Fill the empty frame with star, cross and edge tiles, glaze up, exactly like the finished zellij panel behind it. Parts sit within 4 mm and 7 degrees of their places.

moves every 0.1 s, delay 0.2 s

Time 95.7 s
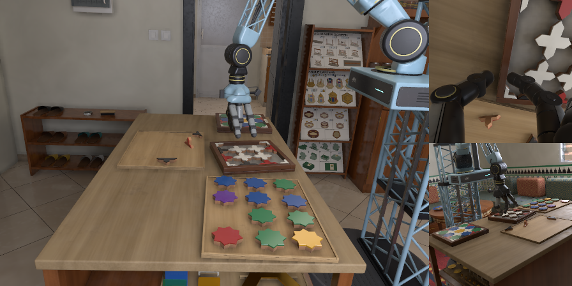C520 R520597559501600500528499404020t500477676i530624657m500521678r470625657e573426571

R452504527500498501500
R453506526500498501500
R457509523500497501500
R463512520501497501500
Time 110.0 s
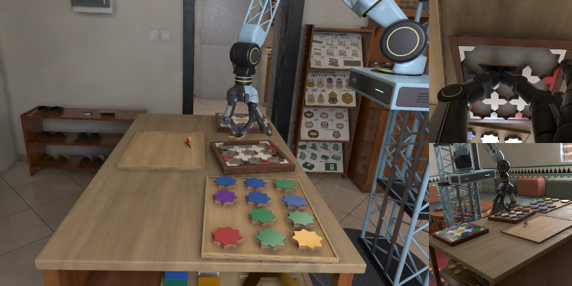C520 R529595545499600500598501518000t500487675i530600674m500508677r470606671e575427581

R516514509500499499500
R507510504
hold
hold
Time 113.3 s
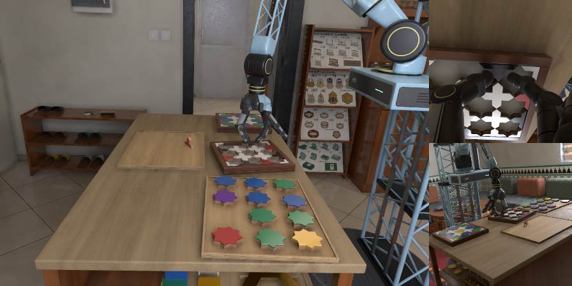C520 R541604552500600500598500521021t500476676i530623658m500521678r470622660e573429580

R475484500500515500500
R464486502500521500500
R454489502500525500500
R448491502500526500500
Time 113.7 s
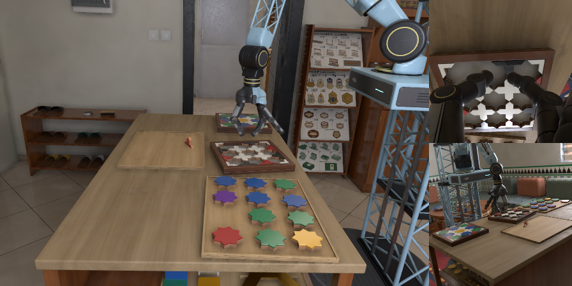C520 R534597552500600500600500506021t500476676i530623658m500521678r470622660e577426582

R446493502500525500500
R445495502500525500500
R445497502500525501500
R446498502500525501500
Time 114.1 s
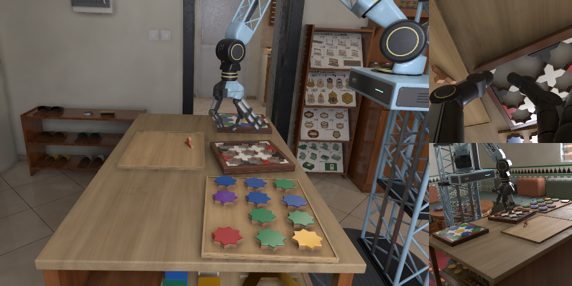C520 R512592553501600500595499469021t500476676i530623658m500521678r470622660e573430583

R451502502500525501500
R458505502501524501500
R470510501501518501500
R481512501501511501500
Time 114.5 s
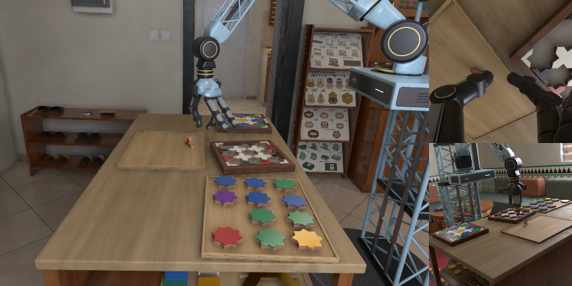C520 R491592554501600499577499437021t500476676i530623658m500521678r470622660e565438580

R492509501
R498504501500501501500
hold
R501501500500500500500
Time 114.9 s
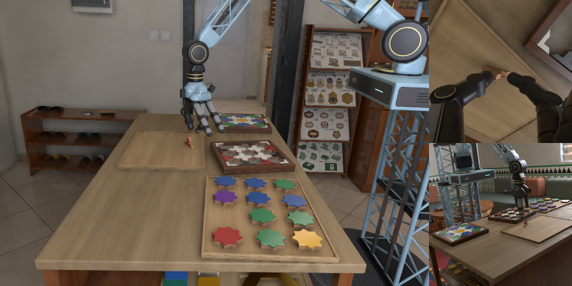C520 R483595554500600500567500426021t500476676i530623658m500521678r470622660e560444576

hold
R500501499
hold
hold
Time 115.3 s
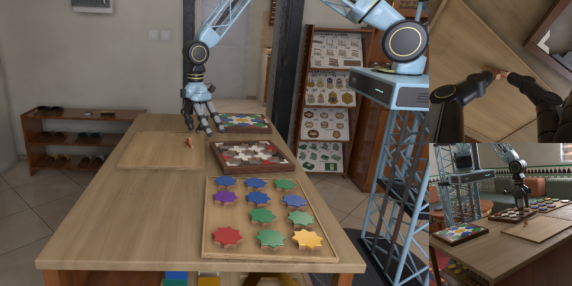C520 R484595554500600500567500426021t500476676i530623658m500521678r470622660e560444576

R500501500500505500500
R499501499500511500500
R498501498500521500500
R498502498500530500500
R497502498500535500500
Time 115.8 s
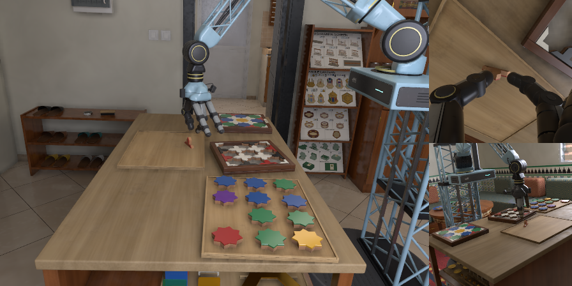C520 R484595554500600500562500421021t500476676i530623658m500521678r470622660e560444575

R496502497501536500500
R496502496501536500500
R496502496500535500500
R496502497500535500500
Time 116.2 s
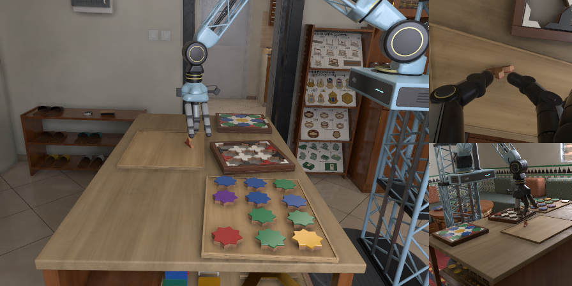C520 R482596553500600500519500402021t500476676i530623658m500521678r470622660e558442568

R496502497500535500500
R496502496500535500500
R496502496501535500500
R496503497501535500500
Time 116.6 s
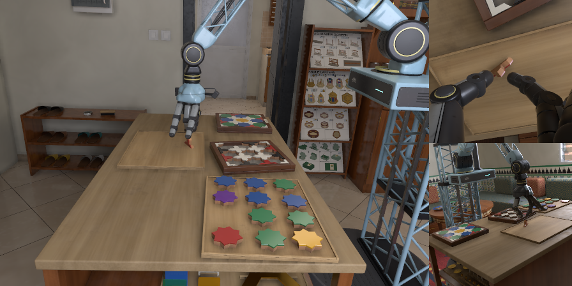C520 R481596551500600500467500406021t500476676i530623658m500521678r470622660e557442559

R496503496500535500500
R497502496500535500500
R497502497500535500500
R496502496500535500500
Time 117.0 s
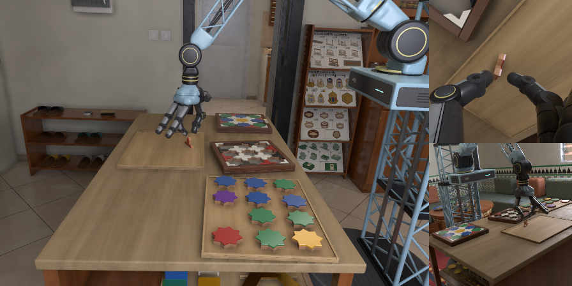C520 R479597549500600500425500434021t500476676i530623658m500521678r470622660e555442551

R496502496500535500500
R496502496500535500500
R496503496501535500500
R496503497501535500500
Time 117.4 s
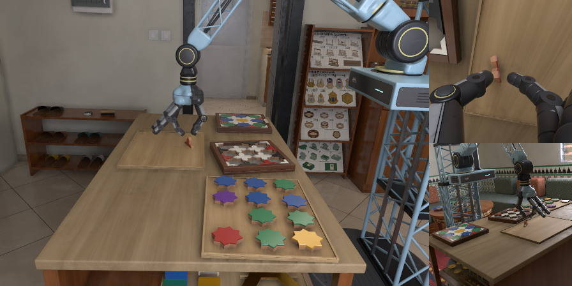C520 R477597548500600500402500480021t500476676i530623658m500521678r470622660e554443543

R496503496500535500500
R497502496500535500500
R497502497500535500500
R497502497500535500500
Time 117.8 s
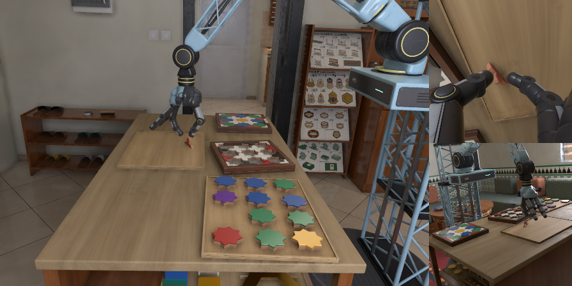C520 R476598546500600500405500532021t500476676i530623658m500521678r470622660e553445534

R497502498500534500500
R498504499501530500500
R499506499501524500500
R501510499500516500500
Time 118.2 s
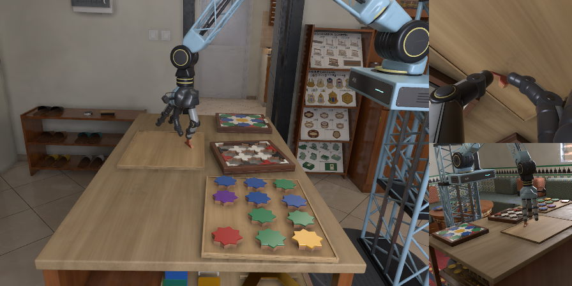C520 R475599545500600500433500574021t500476676i530623658m500521678r470622660e552447527

R503513501500511500500
R505514503
R506512503
R508507504
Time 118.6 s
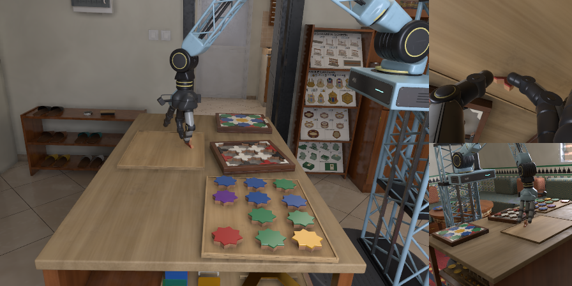C520 R475602545500600500456500590021t500476676i530623658m500521678r470622660e551450522

R509502504
R509499504
R509498504
R510497505
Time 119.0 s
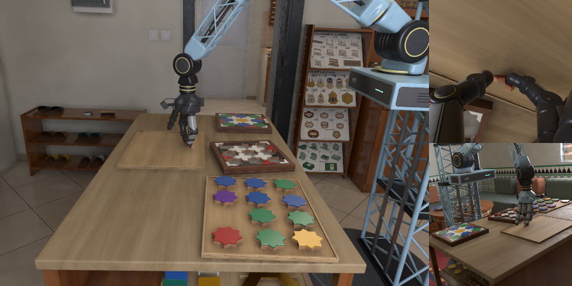C520 R478605546500600500457500590021t500476676i530623658m500521678r470622660e551450523

R510496505
R510496505
R509498505
R505499509
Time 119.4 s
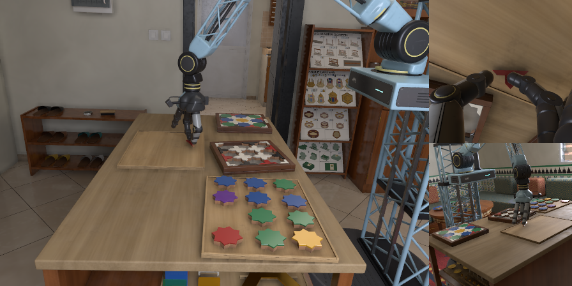C520 R482603548500600500457500590021t500476676i530623658m500521678r470622660e553447525

R501500513
R500503516
R500506515
R500505509
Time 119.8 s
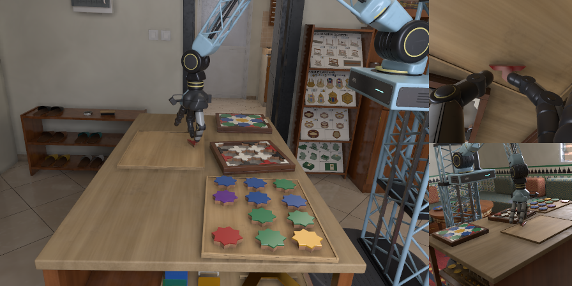C520 R484602552500600500457500590021t500476676i530623658m500521678r470622660e553445527

R499503503
hold
hold
R500505499500499500500t500502500m500498500r500503497
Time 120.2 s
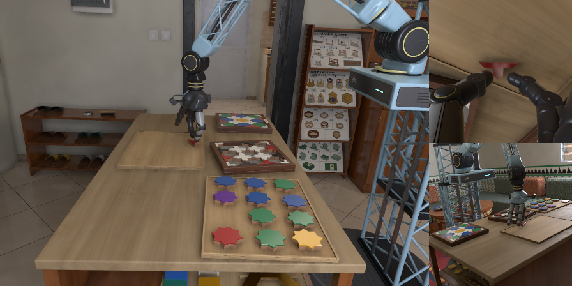C520 R484604556500600500457500590021t500476676i530623658m500521678r470622660e552447530

R500508498500497500500t500505500m500495500
R500509499t500505500m500495500
R500506500t500505500m500495500
Rt500505500m500495500
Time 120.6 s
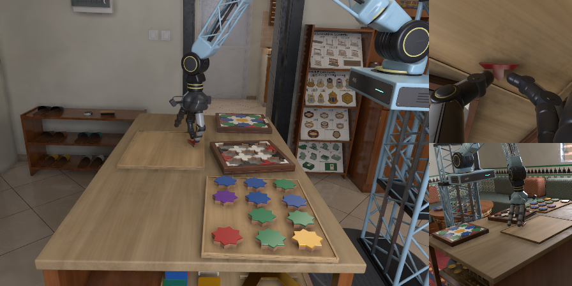C520 R484605556500600500455500589018t500478676i530623658m500519678r470621660e552448530

Rt500499500m500495500
Rt500499500m500495500
R500502501t500505498i500501499m500492497r500503497
Rt500507498i500499500m500494497r500502498
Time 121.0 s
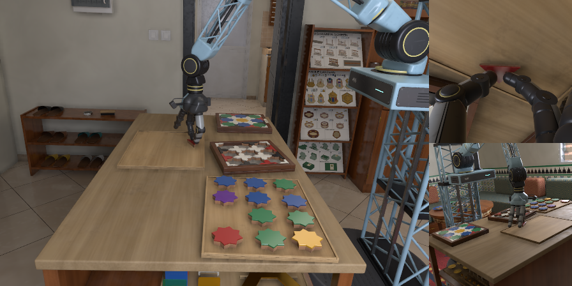C520 R484606556500600500454500589009t500482676i530623658m500514679r470621660e551448530

Rt500508498i500499501m500495497r500501499
Rt500505499i500499501m500495498r500501499
R500502500t500504499m500494498r500501499
Rt500503499i500499500m500493497r500501499
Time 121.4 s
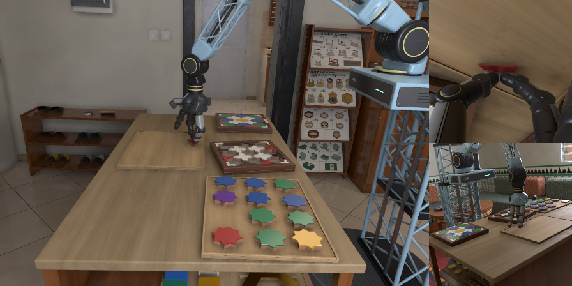C520 R484606556500600500454500589000t500486675i530620661m500510677r470619662e551448530

R500501500t500503499i500498501m500492497r500501499
Rt500504498i500498501m500491496r500501499
R500500500t500505498i500494504m500490496
R500499500t500506498m500489495r500502498
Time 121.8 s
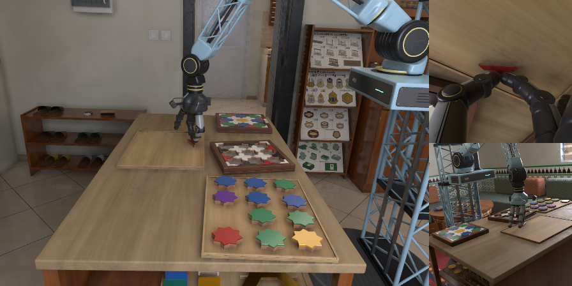C520 R484606556500600500454500589000t500487674i530618662m500509677r470616664e551448530

R500497500t500507497i500495504m500488494r500502498
R500494500i500497503m500487494r500502498
R501490500500501500500t500509496i500497502m500486493
R503486499500505500500i500497502m500485493r500504497
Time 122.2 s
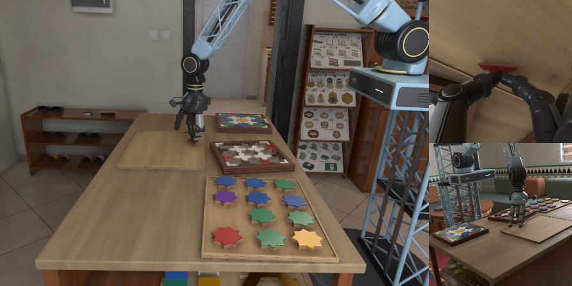C520 R484605556500600500454500589000t500487675i530613666m500508677r470613667e552448530

R507484498500511500500
R514485497500522500500t500511495i500498501m500483491r500504497
R521488496500532500500
R526492495500537500500t500512494i500497502m500481490r500501499
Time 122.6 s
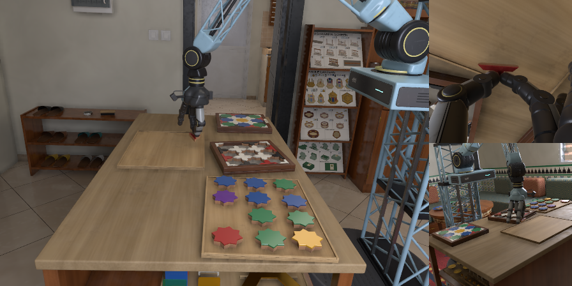C520 R486599555500600500465500594000t500487675i530610668m500508677r470613667e554443528

R530495494500538500500
R531498493500538499500t500514494i500497502m500479489r500501499
R531498493500538499500
R531499494501537499500t500515493i500497502m500477488r500502498
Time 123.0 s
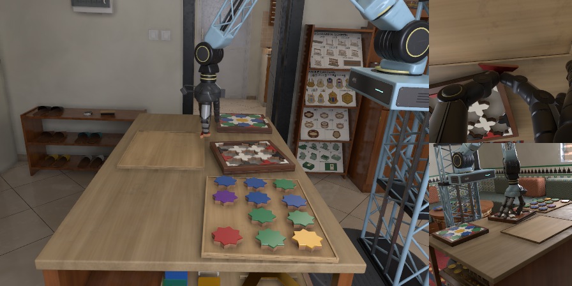C520 R497595553499600500518501598000t500487675i530607670m500508677r470611668e560437521

R532499494501537500500t500516492i500497501m500476487
R532501494500537500500t500517492i500497501m500475486r500503498
R531503494500537499500
R528506494500538499500t500518491i500498501m500473484r500504497
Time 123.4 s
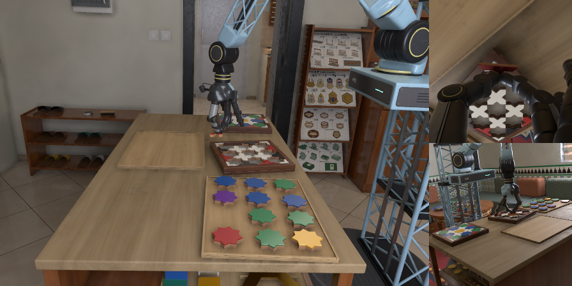C520 R510595550499600500567500574000t500487675i530603672m500508677r470607671e565433512

R524509494500536499500e506502478
R517513497500527499500t500519490i500497502m500471483r500499500
R511514498500516499500
R505510500501507500500t500521489i500497502m500469481
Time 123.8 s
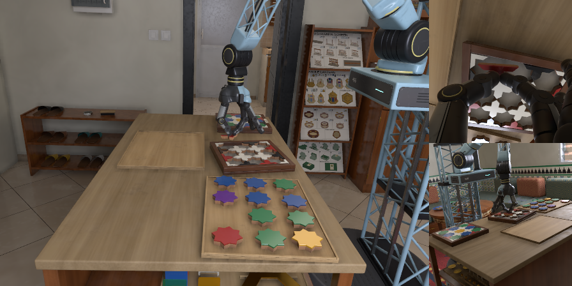C520 R521597548500600500595500530000t500487675i530601673m500508677r470608670e568433504

R502504500501502500500
R500501500500500500500t500522488i500497501m500468479r500505497
hold
R500501501t500520489i500497501m500470481r500504498
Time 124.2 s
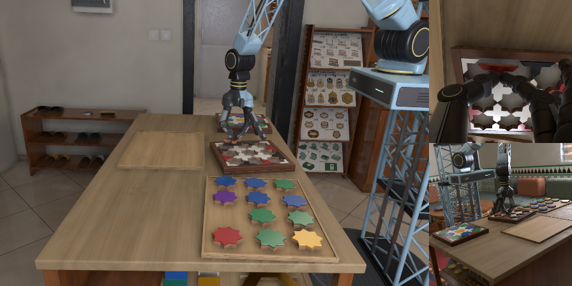C520 R523600548500600500598500520000t500487675i530598675m500508677r470604673e567435502

R501503501t500515492i500498501m500477487
R502505502500499500500t500511495m500483491
R502507502t500509496m500487493r500498501
R501508501t500507497m500490495r500497502
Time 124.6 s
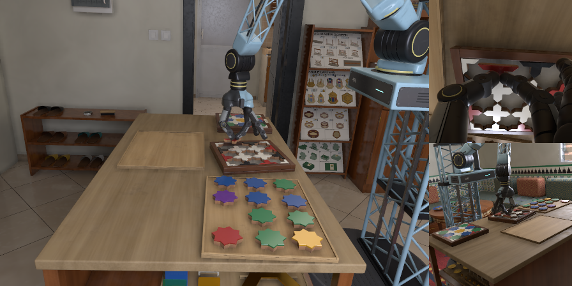C520 R523601548500600500598500520000t500487675i530595676m500508677r470607671e567435502

R500508500t500505498m500492496r500497502
R500508500t500504498m500493497
R500508500m500494497
R500508500t500503499m500495498r500501499
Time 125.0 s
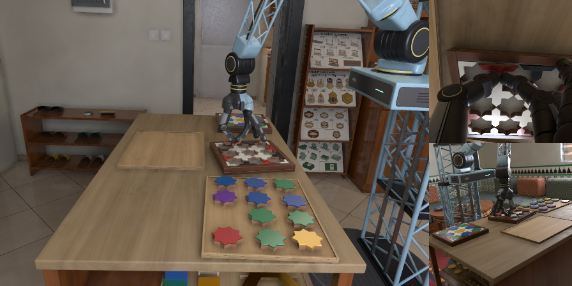C520 R524603548500600500598500521000t500487675i530594676m500508677r470605672e565437504

R500505500m500496498
Rt500502499r500500499
Ri500501499m500496498r500498501
Ri500502499r500496502
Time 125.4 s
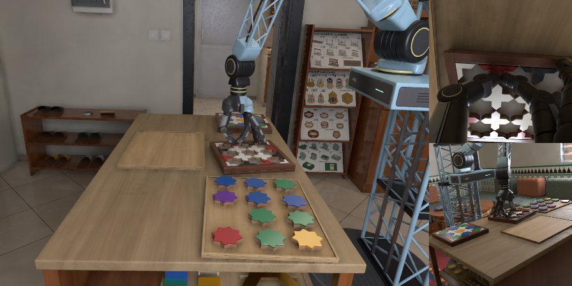C520 R524605548500600500598500521000t500487675i530594676m500509677r470605672e564438504

Ri500503499m500497498r500496502
Rt500494501i500509496m500504500r500503498
Rt500481502i500517491m500519502r500515490
Rt500475502i500516490m500529502r500522485
Rt500473501i500516489m500525501r500516489
